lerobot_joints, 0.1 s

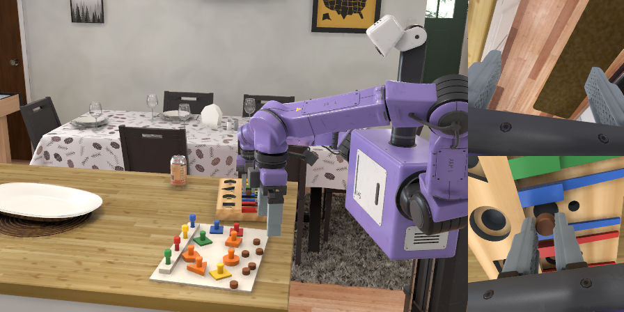R joints 123 109 60 106 -62 -114 -44, 352 -561 79, 0 0 -100, -99 15 0, 21. L joints 170 28 22 108 -4 -89 55, 441 225 304, 0 0 -100, 0 100 0, 94. Torso joints 827. Base. Camera 659 1235 757, -13 -95 -29, -99 13 2
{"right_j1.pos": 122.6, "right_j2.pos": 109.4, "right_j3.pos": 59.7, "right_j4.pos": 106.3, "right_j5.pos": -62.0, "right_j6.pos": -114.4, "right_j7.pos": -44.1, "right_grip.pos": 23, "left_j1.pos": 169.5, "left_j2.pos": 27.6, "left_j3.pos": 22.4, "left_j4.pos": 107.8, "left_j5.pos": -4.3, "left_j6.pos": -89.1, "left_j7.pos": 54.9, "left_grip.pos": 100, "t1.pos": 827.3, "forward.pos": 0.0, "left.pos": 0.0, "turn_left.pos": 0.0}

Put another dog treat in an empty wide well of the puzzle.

{"right_j1.pos": 122.6, "right_j2.pos": 109.4, "right_j3.pos": 59.3, "right_j4.pos": 106.2, "right_j5.pos": -62.5, "right_j6.pos": -113.8, "right_j7.pos": -44.7, "right_grip.pos": 0, "left_j1.pos": 169.5, "left_j2.pos": 27.6, "left_j3.pos": 22.4, "left_j4.pos": 107.8, "left_j5.pos": -4.3, "left_j6.pos": -89.1, "left_j7.pos": 54.9, "left_grip.pos": 100, "t1.pos": 827.3, "forward.pos": -0.1, "left.pos": 0.0, "turn_left.pos": 0.0}
